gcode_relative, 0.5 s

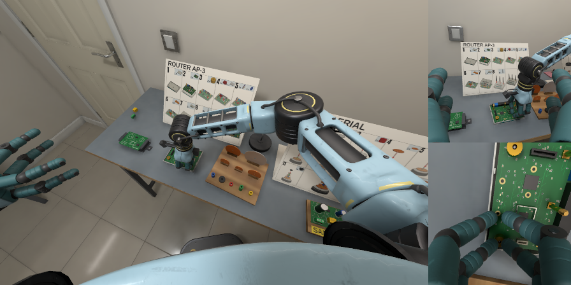R 440 60 882, 2 8 -100, 94 -35 0, 4, tips 19 -10 131, 19 10 131, -19 10 131, -19 -9 131. L 339 302 1181, 71 -70 -7, -70 -71 7, 112, tips 19 66 131, 19 -66 131, -19 -66 131, -19 66 131. Base. Camera 123 -9 1456, 58 -8 -81, -14 -99 0

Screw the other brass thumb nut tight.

T1 G91 G1 X7.4 Y-15.8 Z0.2 A0.0 B0.0 C-58.5 S3.9
T1 M100 (middle) 0.0 -0.7 1.3
T2 G91 G1 X0.3 Y0.2 Z-0.2
